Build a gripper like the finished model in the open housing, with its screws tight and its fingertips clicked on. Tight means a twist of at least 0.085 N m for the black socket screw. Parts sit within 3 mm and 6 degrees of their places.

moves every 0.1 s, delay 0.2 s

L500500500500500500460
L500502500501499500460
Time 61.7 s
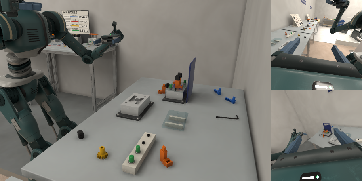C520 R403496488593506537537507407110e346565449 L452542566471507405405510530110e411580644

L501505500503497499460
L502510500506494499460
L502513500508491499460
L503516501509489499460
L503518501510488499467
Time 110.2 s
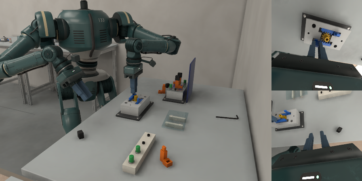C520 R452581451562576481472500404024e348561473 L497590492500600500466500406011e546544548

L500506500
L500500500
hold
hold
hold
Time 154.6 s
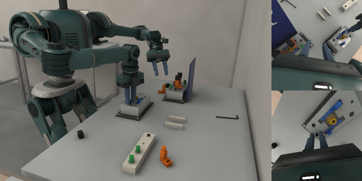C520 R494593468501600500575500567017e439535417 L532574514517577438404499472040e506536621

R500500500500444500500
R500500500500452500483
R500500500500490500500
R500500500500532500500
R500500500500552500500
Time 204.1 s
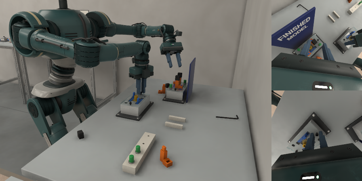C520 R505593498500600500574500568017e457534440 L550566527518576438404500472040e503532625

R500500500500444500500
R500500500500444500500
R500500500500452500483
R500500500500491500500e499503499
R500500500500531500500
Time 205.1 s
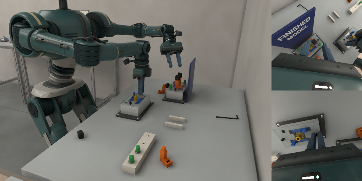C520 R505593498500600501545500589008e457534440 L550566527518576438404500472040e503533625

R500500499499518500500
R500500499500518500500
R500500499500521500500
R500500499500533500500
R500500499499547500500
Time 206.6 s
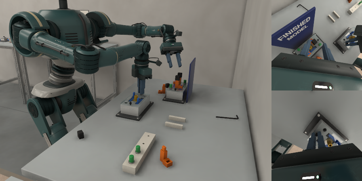C520 R505593498500600501541500409008e456540441 L550566527518576438404500472040e503532625

R500500499499555500500
R500499499499556500500
R500499500499556499500
R500499500499556499500
R500499500500555500500e497513503
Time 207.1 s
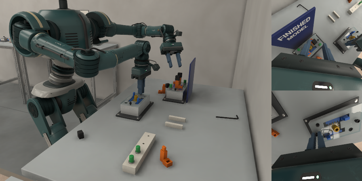C520 R505593498500600500442500419008e456543442 L550566527518576438404500472040e503532625

R500499500500555500500
R500499500500555500500
R500499500500552500500
R500499500500533500500
hold
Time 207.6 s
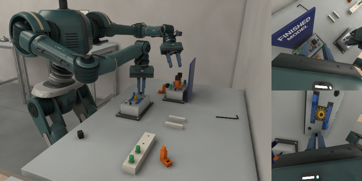C520 R505593498500600500401500516008e455550444 L550566527518576438404500472040e503532625

hold
R500499500500500500500
hold
R500499500500496500510
R500499500500477500509
R500500500500457500500
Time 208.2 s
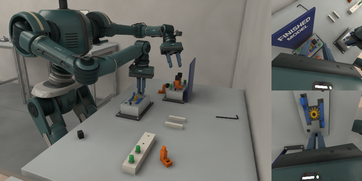C520 R505593498500600500403500526009e455551444 L550566527518576438404500472040e503532625

R500501500500447500500
R500501500500445500500
R500500500500444500500
R500500500500445500500
R499500499500445500500
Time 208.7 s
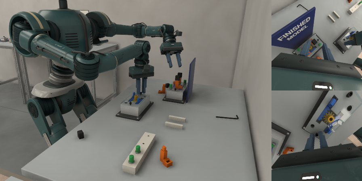C520 R505593498500600500416500446017e456546443 L550566527518576438404500472040e503532625

R500500500501445501500
R500500500500444501500
R500500500500444500500
R500500500501444500500
R500499500501445500500
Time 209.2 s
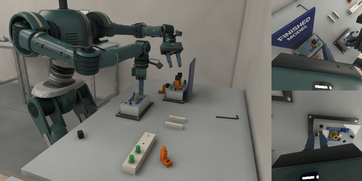C520 R505593498500600500504500400017e456541441 L550566527518576438404500472040e503532625

R500500500500445500500
R500500500500445500500
R500500501500445501500
R500500500500445501500
R500500500501444500500
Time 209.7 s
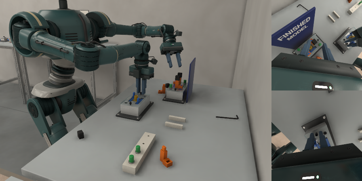C520 R505593498500600500588500452017e457538440 L550566527518576438404500472040e503532625

R500500500501444500500
R499500500500444500500
R500500500500444500500
R500500500500445501500e500499500
R500500500500445501500
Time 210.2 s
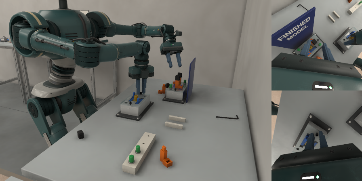C520 R505593498500600500586500551017e457535440 L550566527518576438404500472040e503532625

R500500500500445500500
R500499500501444500500
R500500500500444501500
R500500500500452500483
R500500500500490500500
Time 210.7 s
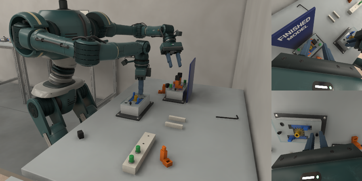C520 R505593498500600500490500600017e458533440 L550566527518576438404500472040e503533625

R500500499500532500500
R500500500500552500500
R500500500500556500500
R500500499499556500500
R500500499499556500500
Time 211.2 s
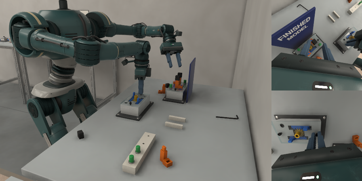C520 R505593498500600500525500597009e458533440 L550566527518576438404500472040e503533625

R500500499499555499500
R500500499500555499500e498508499
R500500499500556500500
R500500499500556500500
R500500499499556500500
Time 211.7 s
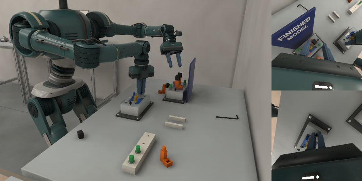C520 R505593498500600501596500528008e457536440 L550566527518576438404500472040e503532625

R500500499499555500500
R500500499499555500500
R499500499499555500500
R499500499499556500500
R499500499500556500500
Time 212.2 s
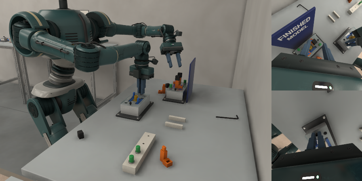C520 R506593498500600500566500425008e457539441 L550566527518576438404500472040e503532625

R499500499500555500500
R499500499499555500500
R499500499499555500500
R499500499500556500500e499511503
R499500500500556500500
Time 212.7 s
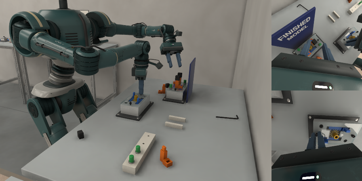C520 R506593498501600500479500402008e456541441 L550566527518576438404500472040e503532625

R499500500500555500500
R499500500500555500500
R499500500500556501500
R500500500500556501500
R500500500500551500500
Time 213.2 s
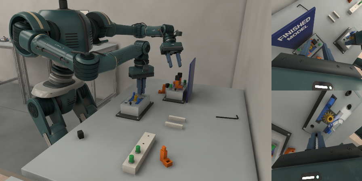C520 R505594498501600500405501468008e455546442 L550566527518576438404500472040e503532625

R500500500500532500500
R500500500500512500500
hold
hold
R500500500500477500510
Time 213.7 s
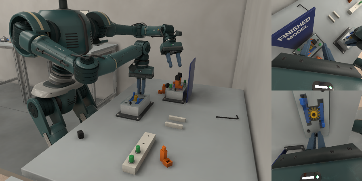C520 R505594498500600500404500527008e455550443 L550566527518576438404500472040e503532625

R500500500500454500509
R500500500500445500500
R500499500500445500500
R500500500500444500500
R500500500500444500500
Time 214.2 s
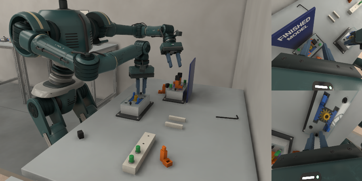C520 R505593498500600500411500455017e456546442 L550566527518576438404500472040e503532625

R500500500500444500500
R500500500501444501500
R500500500501445501500
R500500500500445500500
R500500500500444500500
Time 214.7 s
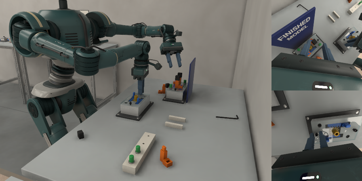C520 R505593498500600500483500401017e456542441 L550566527518576438404500472040e503532625

R500500500501444500500e500498499
R500500500501445500500
R500500500500445500500
R500500500500444500500
R500500501500444500500
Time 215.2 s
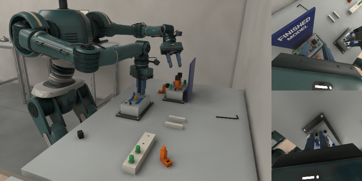C520 R505594498500600500576500435017e457539440 L550566527518576438404500472040e503532625

R500500500500444500500
R500499500500444501500
R500500500500445501500
R500501500501445500500
R500500500501444500500
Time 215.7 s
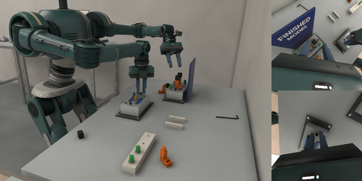C520 R505593498500600500591500542017e457535440 L550566527518576438404500472040e503532625

R500499499500444500500
R500500500500445501500
R500500500500447501500
R500500500500459500500
R500500500500473500500
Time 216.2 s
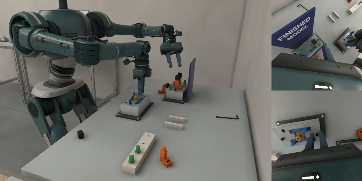C520 R505594498499600500521500598017e457533440 L550566527518576438404500472040e503532625

R500500500500481500500
R500500500500482500500
R500500500500482500500
R500500500500487500483
R500500500500512500500
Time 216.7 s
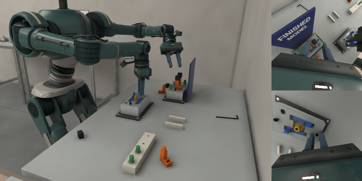C520 R505593498500600500470500596017e458532440 L550566527518576438404500472040e503532625

R500500500500540500500
R500500500500554500500
R500500500500556500500
R500500499500555500500e500507501
R500500499500556500500
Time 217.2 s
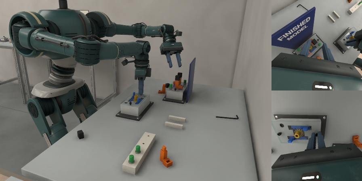C520 R505593498500600500534500594009e458533440 L550566527518576438404500472040e503532625

R500500499499556500500
R500500499499556500500
R500500499499555500500
R500500499499555499500
R500500499499556499500
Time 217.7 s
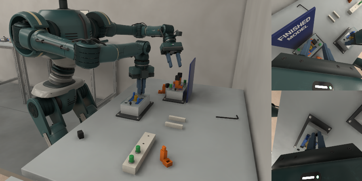C520 R505594498500600501598500519009e457536440 L550566527518576438404500472040e503532625

R500500499500556500500
R500500499500556500500
R500500499499556500500
R499500499499555500500e499510502
R499500499499555500500
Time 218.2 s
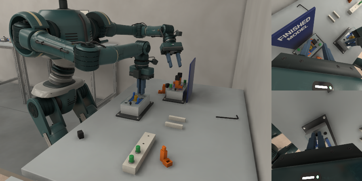C520 R505594498500600501574500432009e457538440 L550566527518576438404500472040e503532625

R499500499500555500500
R499500499500556500500
R499500499499556500500
R499500499499556500500
R499500500499555500500
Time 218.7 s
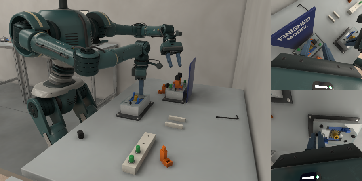C520 R505594498501600501479501402009e456542441 L550566527518576438404500472040e503532625

R499500500500555500500
R500500500500555500500
R500499500500555500500
R500499500500556500500
R500499500500552500500
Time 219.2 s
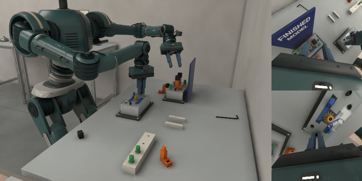C520 R505594498500600500406500467009e455546442 L550566527518576438404500472040e503532625

R500499500500532500500
R500499500500512500500
hold
hold
hold
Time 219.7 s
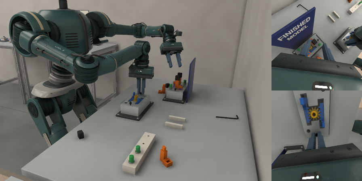C520 R505594498500600500404500527009e455549443 L550566527518576438404500472040e503532625

hold
hold
R500498500
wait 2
R500498500500478500510
R500498500500456500509
R500499500500448500500
R500501500500447500500
R500501500500447500500
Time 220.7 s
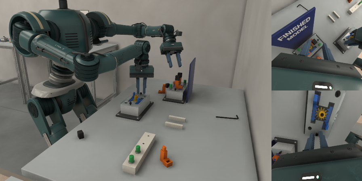C520 R505593498500600500401500485017e455547443 L550566527518576438404500472040e503532625

R500500500500447501500
R500500500500447501500
R500500500500447500500
R500500500501447500500
R500500500501446500500
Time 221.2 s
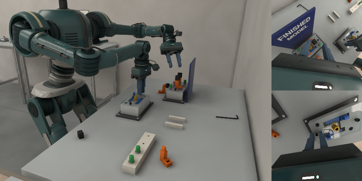C520 R505593498500600499458500409018e456542442 L550566527518576438404500472040e503532625

R500500499500446500500e500498499
R500500500500447500500
R499500501500447501500
R500500500500447501500
R500500500501447500500
